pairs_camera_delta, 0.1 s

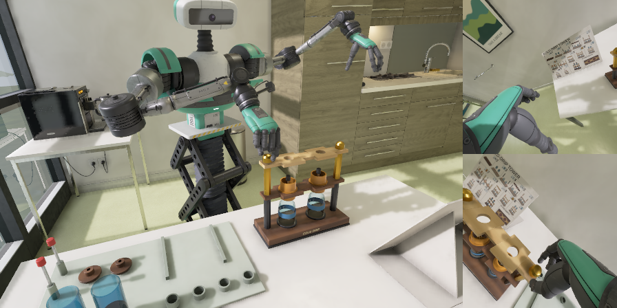R 101 0 731, 5 92 38, 54 30 -79, 22, tips 15 21 124, 15 72 125, 6 43 75, -10 40 66, -21 39 60. L 525 -348 1042, 5 92 38, -61 -28 74, 96, tips 15 12 123, 21 -106 124, 4 -106 125, -13 -107 122, -28 -104 102. Base. Camera 1309, -5 -92 -38

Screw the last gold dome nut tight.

R: position x=+0 y=+5 z=+2 grip=-1 thumb thumb_x=+0 thumb_y=+0 thumb_z=+0 index index_x=+0 index_y=+0 index_z=+0 middle middle_x=+0 middle_y=+0 middle_z=+0 ring ring_x=+0 ring_y=+0 ring_z=+0 little little_x=+0 little_y=+0 little_z=+0 | base forward=+0 left=+0 turn_left=+0.0
